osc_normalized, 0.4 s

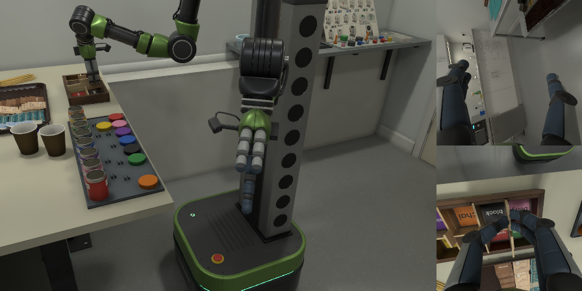R 454 -382 819, -5 11 -99, -1 99 11, 0, tips 0 -8 144, 12 6 145, -12 7 145. L 322 599 952, 48 75 -45, -25 -38 -89, 126, tips 0 75 145, 12 -74 147, -12 -74 147. Base. Camera 573 1020 1306, -36 -79 -50, -91 41 3

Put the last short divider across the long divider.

[-0.004, 0.002, -0.005, -0.002, 0.003, -0.024, 1.00, 0.000, 0.000, 0.000, 0.000, 0.000, 0.000, 0.000, 0.000, 0.000, 0.000, 0.000, 0.000, 0.000, 0.000, 0.000, -1.00, 0.000, 0.000, 0.000, 0.000, 0.000, 0.000, 0.000, 0.000, 0.000, 0.000, 0.000, 0.000]
